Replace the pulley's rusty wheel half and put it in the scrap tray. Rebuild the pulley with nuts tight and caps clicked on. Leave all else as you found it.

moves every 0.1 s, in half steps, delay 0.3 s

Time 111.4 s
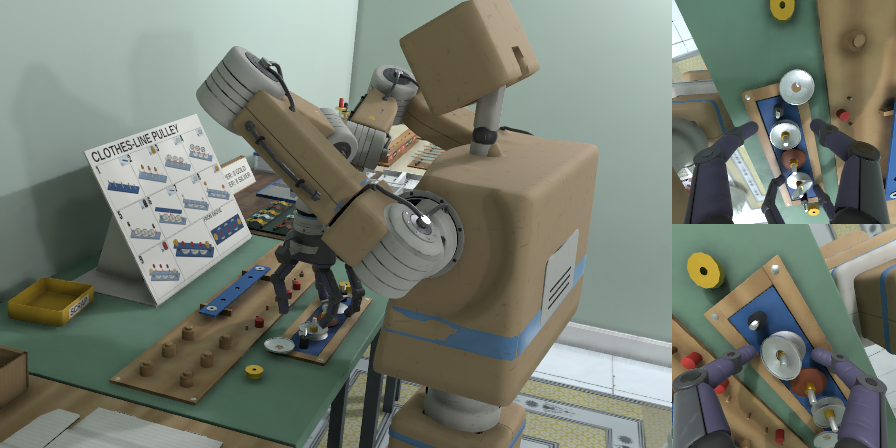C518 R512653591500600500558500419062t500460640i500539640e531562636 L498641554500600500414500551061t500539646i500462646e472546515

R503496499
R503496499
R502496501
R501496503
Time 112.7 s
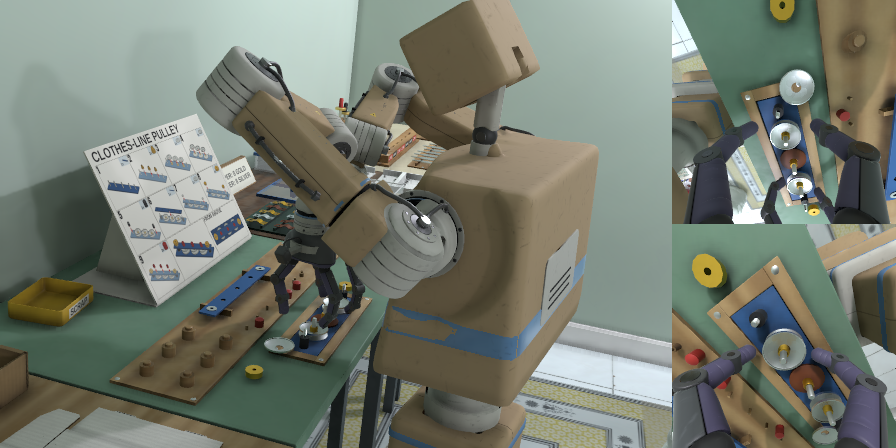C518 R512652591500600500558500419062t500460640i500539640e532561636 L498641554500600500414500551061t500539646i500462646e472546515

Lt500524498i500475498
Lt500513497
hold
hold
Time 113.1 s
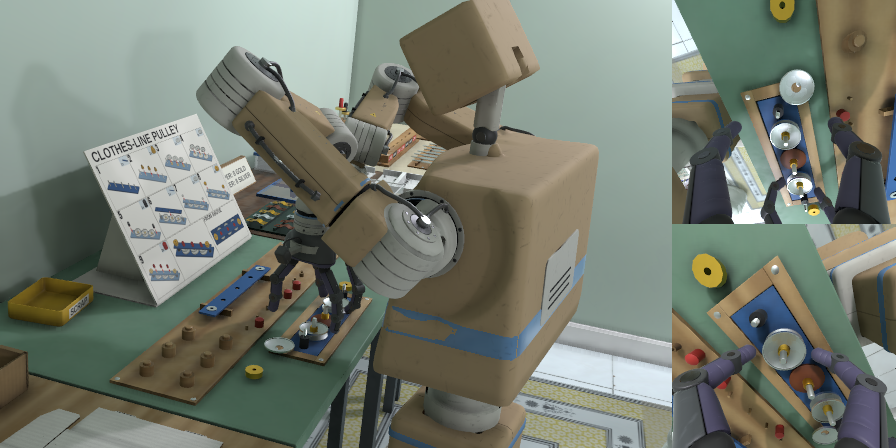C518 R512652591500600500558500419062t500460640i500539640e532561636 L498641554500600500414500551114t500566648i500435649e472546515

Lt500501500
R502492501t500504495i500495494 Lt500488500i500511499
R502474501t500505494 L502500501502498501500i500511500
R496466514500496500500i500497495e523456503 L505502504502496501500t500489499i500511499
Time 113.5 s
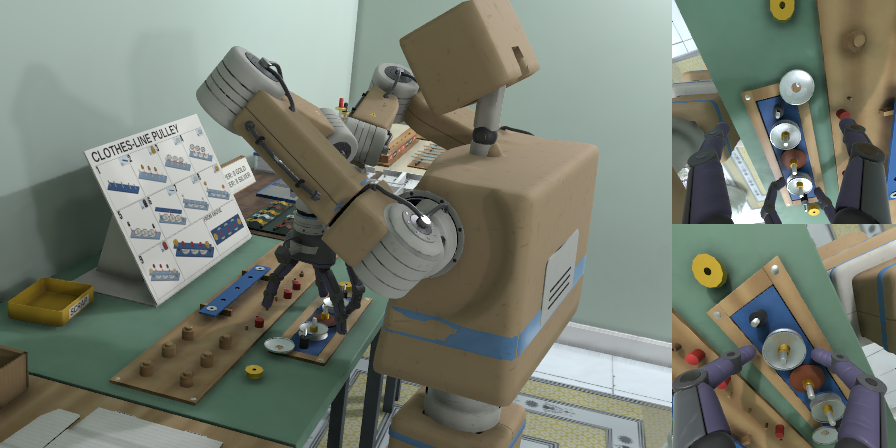C518 R512652591500600500558500419062t500460640i500539640e532561636 L498641554500600500414500551126t500574646i500427647e472546515

R488468538500490500500t500501500i500499500e532454516 L508502512500496500500t500493500i500511500
R476476566500482500500t500501503i500495500 L512502527500494500500t500494500i500511500
R469490589500476500500t500500499i500500499 L519504543500490500500t500495500i500512500
R463498602500472500500t500500501i500498499 L523506549500486500500t500495500i500512499
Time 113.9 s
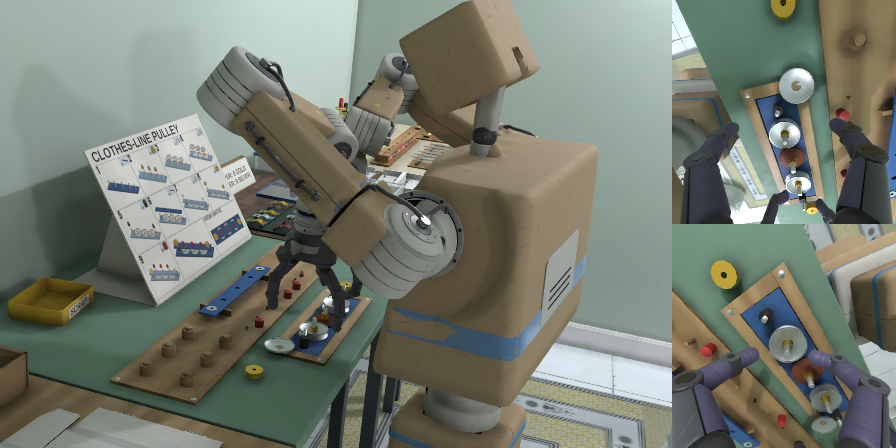C518 R511646594500600500560500420052t500465634i500534634e534557637 L498641555500600500413499549105t500561646i500440647e472546515

R462500605502470501500t500504499i500494497 L526504552500486500500t500493500i500512494
R461502607502470501500t500500498i500502500 L525504554502486501500t500492500i500512489
R463502608502470501500 L525504554502486501500t500492499i500505493
R462502604502470501500i500505501 L522508544501488498500t500492496i500504493
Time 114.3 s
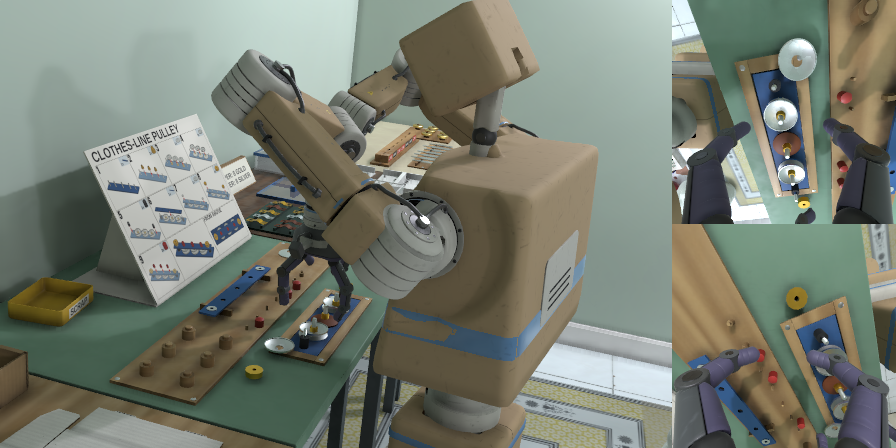C518 R504644613500600499574499432050t500465636i500532634e541554646 L502642564500600500409500542083t500554646i500454646e476547522

R462502605501470503500i500502500 L518514534501492498500t500492492i500503495e521508526
R463502602501472503500 L508522521502494501500t500494493
R465504598504472502500 L503526508t500495493
R469508578504476502500 L502532501t500496495
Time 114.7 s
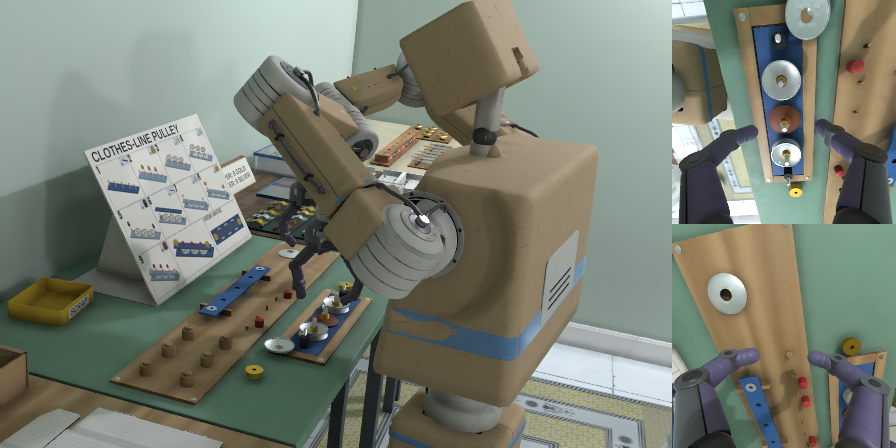C518 R495644637501600499587499450052t500465633i500534634e544555651 L507643575500600499406501533062t500543644i500464636e482550531

R481514544502486501500e481526494 L501532498e484532506
R494514519502494501500 L501532498t500498499i500501500e483536508
L502532496t500499503i500505499
R501502498 L502530496t500500499i500499500
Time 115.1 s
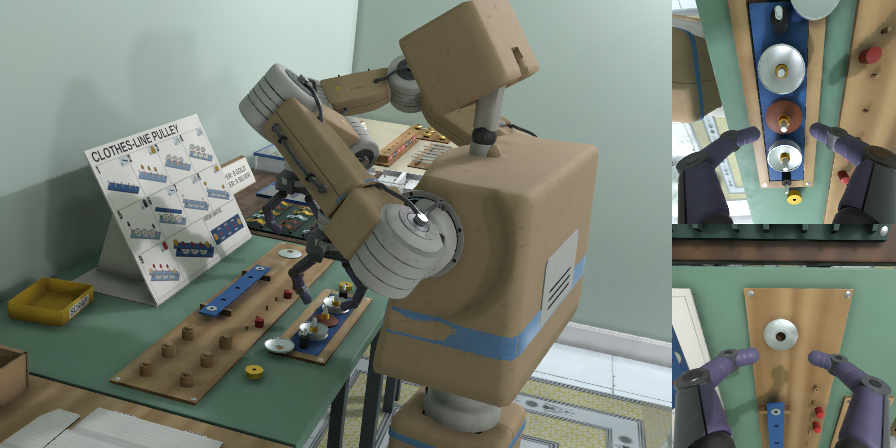C518 R488645656500600499594500467052t500465633i500534633e542558650 L507649577500600500405500532053t500536635i500467633e484553535

R502502496 L502526496t500500497
L501518498
L503514499
hold
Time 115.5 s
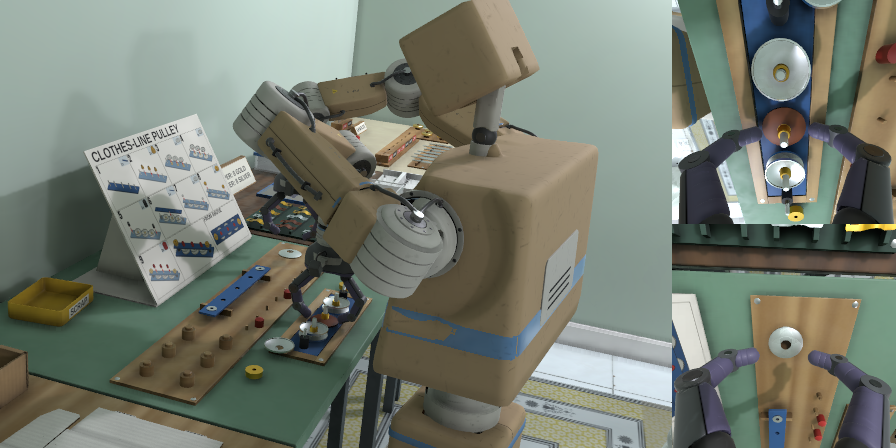C518 R487646658500600500595500468052t500465633i500534633e541560650 L507655577500600500405500532050t500535634i500468633e482559537

Li500499502
Lt500500502
hold
Lt500499502
Lt500499502
Li500499502
R503500497 Li500499503
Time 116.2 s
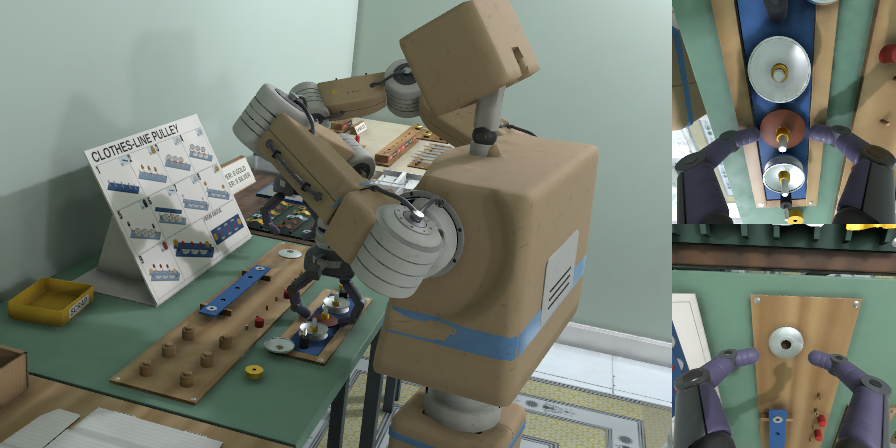C518 R487646658500600500595500468052t500465633i500534633e541560650 L507656577500600500405499532052t500535631i500466632e482560537

hold
hold
Lt500499502
Li500498503
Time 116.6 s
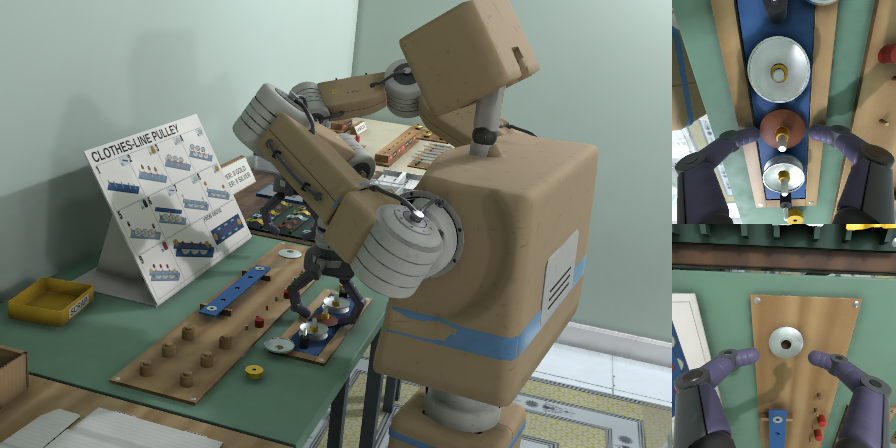C518 R487646657500600500595500468052t500465633i500534633e541560650 L507656577499600500405499531052t500534632i500466632e482560537

R502504496 Lt500494499i500504499
R502514494 L506512496t500495498i500505498
R504526491
R505538493 L503508497500498500500t500503501i500499500
R504544495e493538510 Lt500501501i500502500
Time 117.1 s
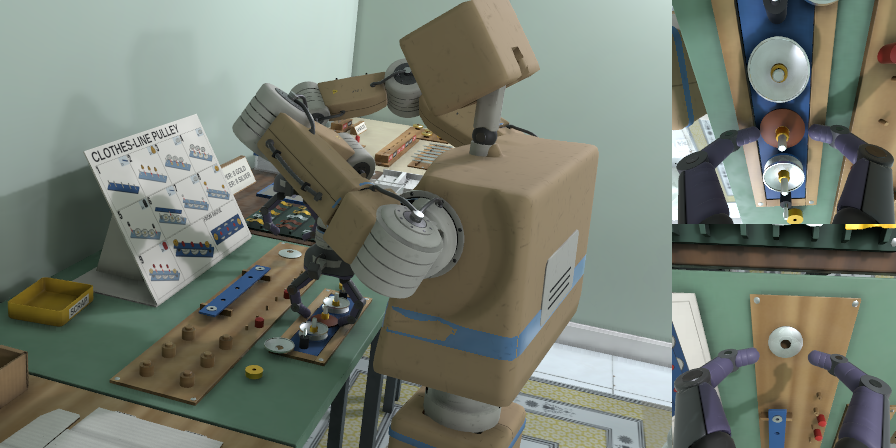C518 R487646657500600500595500468052t500465633i500534633e541560650 L507656577500600500405500532050t500533632i500467633e482560537

R503536497 L502506496t500499501i500504500
R502524496 Li500503500
R502512496 Lt500497499i500504499
hold
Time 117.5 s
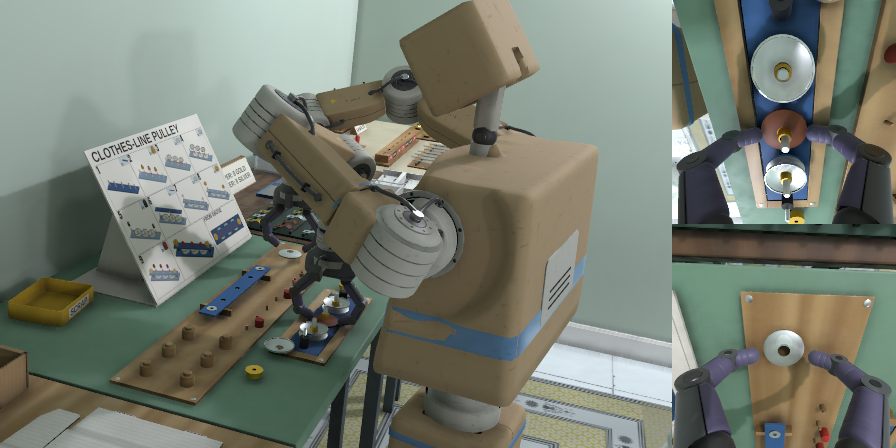C518 R488653656500600500595500468052t500465633i500534633e540565652 L508656577500600500405500531045t500531630i500470631e482561538

hold
Lt500495499i500506499
hold
Ri500500502
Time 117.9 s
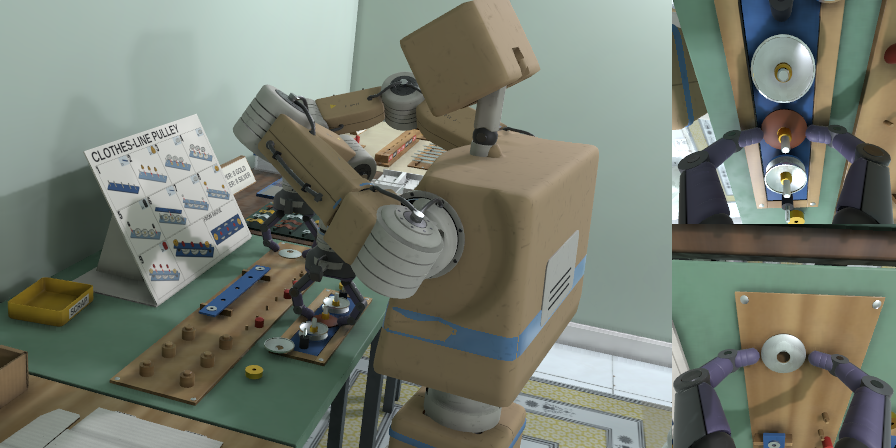C518 R488656656500600500595500468052t500465632i500534632e540567652 L508656577500600500405500531044t500531630i500471630e481561538

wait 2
L502498496
L502490496
Ri500500503 L502486496
Rt500500502 L501484498
L501490498t500494498i500507498
Lt500496499i500506498
